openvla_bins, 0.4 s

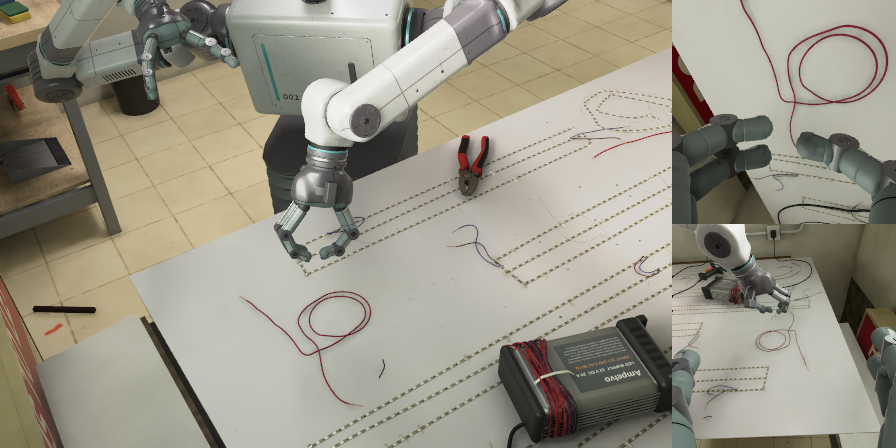R -242 -252 1206, 51 76 -40, -85 38 -36, 126, tips 0 -75 146, 12 74 147, -12 74 147. L -34 53 1106, -13 95 30, 94 2 34, 16, tips 0 17 130, 12 -16 131, -12 -16 131. Camera 875, -7 -77 -63

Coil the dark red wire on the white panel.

128 128 128 128 128 128 255 128 128 128 128 128 128 128 128 128 114 145 140 149 119 114 32 128 128 128 128 128 128 128 128 128
